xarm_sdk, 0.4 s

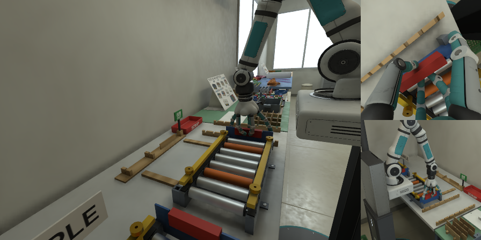R 339 -70 88, -11 -4 -99, 1 100 -4, 27, tips 0 -22 148, 89 -29 145, 13 17 147, -12 17 146, -89 -29 145. Base. Camera 191 740 421, 51 -80 -31, -85 -51 -8
arm.set_servo_cartesian([338.6, -69.7, 87.6, -177.4, -6.2, 179.3])
arm.set_gripper_position(145)
arm.move_thumb(0.0, -22.3, 147.7)
arm.move_index(89.0, -28.8, 145.3)
arm.move_middle(12.5, 17.0, 146.8)
arm.move_ring(-12.0, 17.3, 146.1)
arm.move_little(-89.3, -29.4, 144.6)
base.move(0.0, 0.0, 0.0)

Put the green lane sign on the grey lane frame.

arm.set_servo_cartesian([339.8, -69.9, 101.4, -177.4, -6.2, 179.1])
arm.set_gripper_position(157)
arm.move_thumb(0.0, -23.6, 147.1)
arm.move_index(108.0, -35.1, 133.2)
arm.move_middle(13.1, 18.4, 146.8)
arm.move_ring(-13.5, 17.7, 146.1)
arm.move_little(-104.8, -34.2, 135.2)
